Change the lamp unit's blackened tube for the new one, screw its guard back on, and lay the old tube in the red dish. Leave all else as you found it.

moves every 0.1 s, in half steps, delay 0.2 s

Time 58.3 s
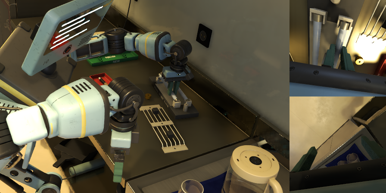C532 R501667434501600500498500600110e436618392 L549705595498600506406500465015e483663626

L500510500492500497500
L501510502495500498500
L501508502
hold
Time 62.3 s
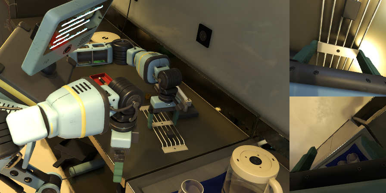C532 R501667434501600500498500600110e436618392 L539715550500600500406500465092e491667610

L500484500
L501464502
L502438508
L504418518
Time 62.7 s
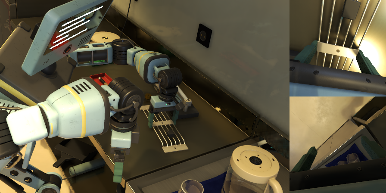C532 R501667434501600500498500600110e436618392 L539714550500600500406500465092e491666610

L509418540
L512432560
L517452580
L521470594
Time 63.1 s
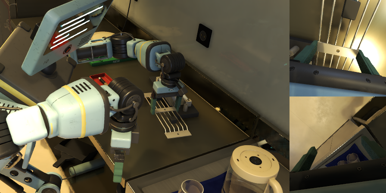C532 R501667434501600500498500600110e436618392 L540698555500600500406500465092e490659611

L524482599
L524488599
L524490599
L524490599
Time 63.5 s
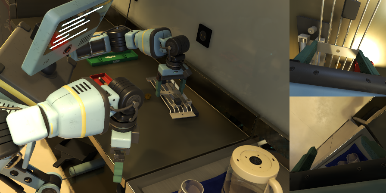C532 R501667434501600500498500600110e436618392 L544690574500600500406500465092e486657619

L522494600
L522502596
L517512576
L513520551
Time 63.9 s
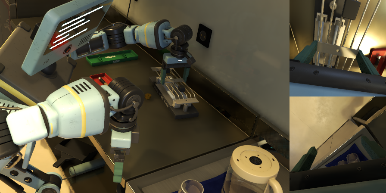C532 R501667434501600500498500600110e436618392 L550689599500600500406500465092e481657626

L505522526
L502518508
L500510500500502500500e495496504
Le496494502
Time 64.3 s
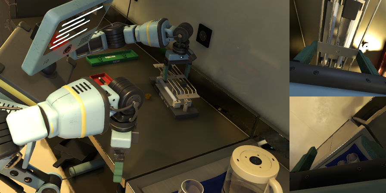C532 R501667434501600500498500600110e436618392 L552692609500600500406500465092e480658628

hold
hold
L500512500
L499524498500498500500
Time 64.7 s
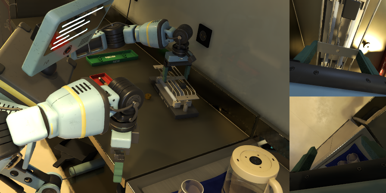C532 R501667434501600500498500600110e436619392 L552694609500600500406500466092e480658629

L499524498
L500516500
L500508500
hold
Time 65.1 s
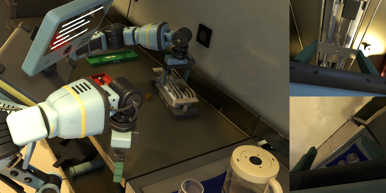C532 R501667434501600500498500600110e436619392 L552698608500600500406500465092e480660629

hold
L500508500
L500514500
L501514502
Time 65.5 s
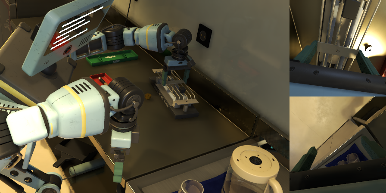C532 R501667434501600500498500600110e436619392 L552699608500600500406500465092e480660630

L500510500
L500506500
hold
hold
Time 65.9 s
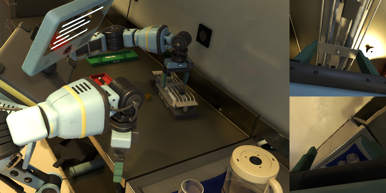C532 R501667434501600500498500600110e436619392 L552702608500600500406500465092e480662630

hold
L500500500500500500516
hold
hold
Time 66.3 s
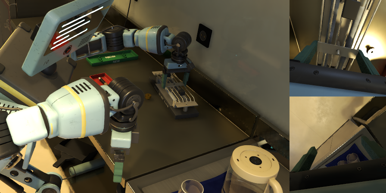C532 R501667434501600500498500600110e436619392 L552702609500600500406500465092e480662630

hold
L500486500
L500464500
L492452497500494500500
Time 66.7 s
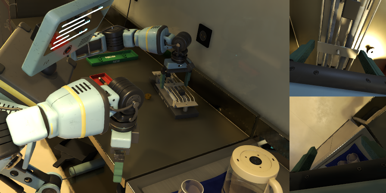C532 R501667434501600500498500600110e436619392 L552702609500600500406500465108e480662630

L480456494500484500500
Re500498500 L467468491500462500460e479474521
L455482488500432500460e466464531
Re500498500 L449494486500412500460e465472534
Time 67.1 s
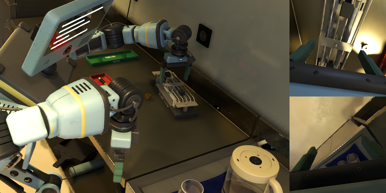C532 R501667434501600500498500600110e436618392 L549692608500600500410500456106e477656632

L449502486500406500460e469488529
L452508487499404503500
L454504486500404500500
L454510486500404500500
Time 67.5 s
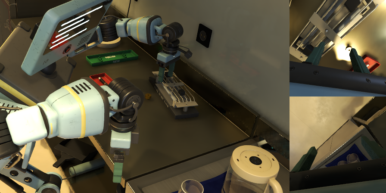C532 R501667434501600500498500600110e436619392 L538692604500600501455501411048e470653638

L457520487500402500500
L463530491500402500500e477506522
L470540492498406501500e480506518
L477544493498422501500
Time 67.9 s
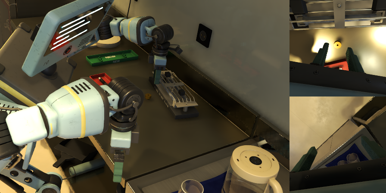C532 R501667434501600500498500600110e436618392 L528695602500600501527501404044e465654644

L487544495500448500500
L497530497500474500500
L500514500
L500504500500498500500
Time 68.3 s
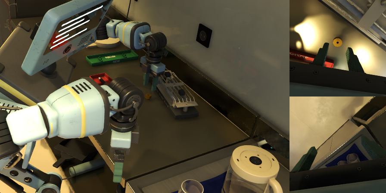C532 R501667434501600500498500600110e436618392 L524704600500600500569500428044e463657646

hold
hold
L500520500
L500538500
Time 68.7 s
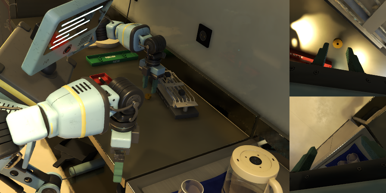C532 R501667434501600500498500600110e436618392 L524705600500600500571500430044e463657646

L498544501
L500538500
L500526500
L500514500500500500474
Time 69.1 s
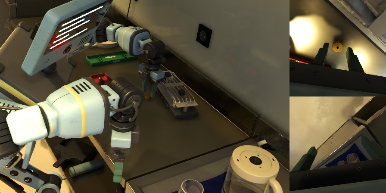C532 R501667434501600500498500600110e436618392 L524712600500600500571500430044e463660646

L500506500
hold
hold
L500496500
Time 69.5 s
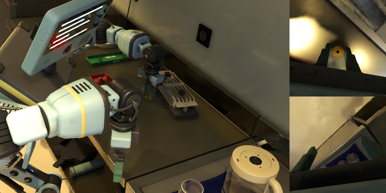C532 R501667434501600500498500600110e436618392 L524716600500600500571500430026e463661646

L500482500500496500500
L502462499500484500500
L507440501500454500504e501470493
L513424505500424500500
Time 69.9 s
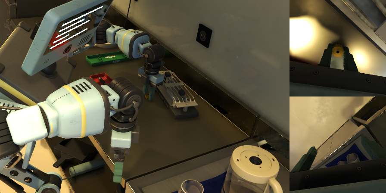C532 R501667434501600500498500600110e436618392 L524713600500600500573500432025e463660646

L526420508500406500500
L538430511500398500500
L556446516500396500500
L568462519500398500500e534474460
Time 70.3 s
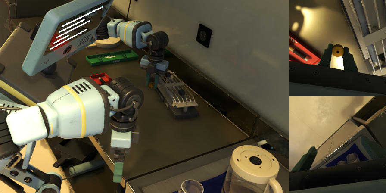C532 R501667434501600500498500600110e436618392 L527699601500600500597500474026e464654644

L576476522500400500500e542478452
L579486523502406499500e544486447
L564504519502436499500e538496454
L543514513502468499500
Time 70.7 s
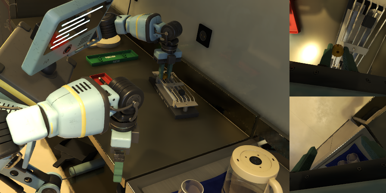C532 R501667434501600500498500600110e436618392 L541689605500600499587501550026e472649635

L521512508
L506504504
L501502502499500498500
hold
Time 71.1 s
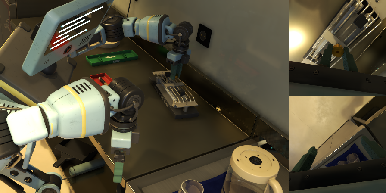C532 R501667434501600500498500600110e436618392 L552691609500600500567500575026e478649628

hold
hold
hold
L501512497
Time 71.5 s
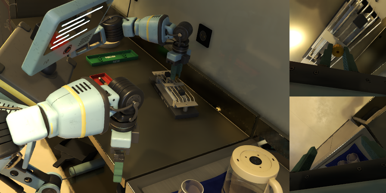C532 R501667434501600500498500600110e436618392 L552691609500600500567500575026e478649628

L500522496501500502500
L501524497
L502516499
L500508500
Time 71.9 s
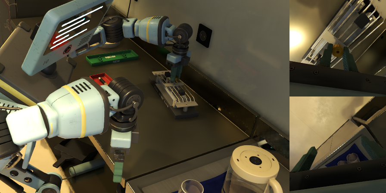C532 R501667434501600500498500600110e436618392 L552694608500600500567500575026e478650628

hold
hold
L500506500
L500510500500508500500
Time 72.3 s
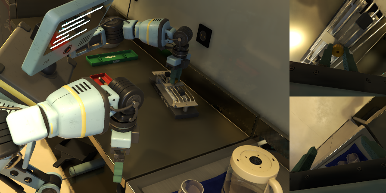C532 R501667434501600500498500600110e436618392 L552696608500600500567500575026e479651628

L500508500500546500500
L500502500500588500500
L500502500500608500500
L500502500500610500500
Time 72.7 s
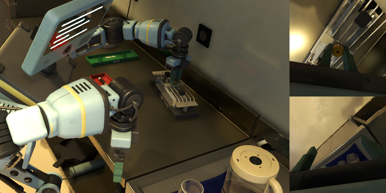C532 R500667434501600500498500600110e436618392 L552697608500600500582500557026e479652629

L500502500500610500500
L502502499500610500500e500502500
L502502499498610501500
L502502499500612500500
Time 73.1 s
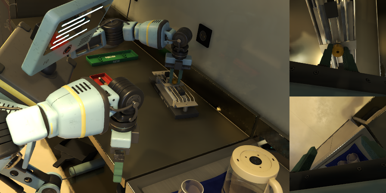C532 R501667434501600500498500600110e436618392 L552697608500600501599500487026e479653629

L502502499500612500500
L502502499500610500500
L502502499500610500500e500502500
L502502499500610500500
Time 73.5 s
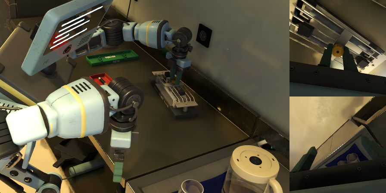C532 R500667434501600500498500600110e436618392 L552697608500600500557500418026e479654629

L502502499500610500500
L502502499500612500500
L502502499500610500500
L501502497500610500500e502500499
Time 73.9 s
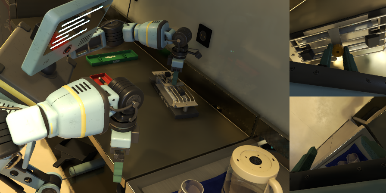C532 R500667434501600500498500600110e436618392 L552697608500600500467500406026e479655629

L501502497500610500500
L501502497500610500500
L501502497500610500500
L501502497500610500500
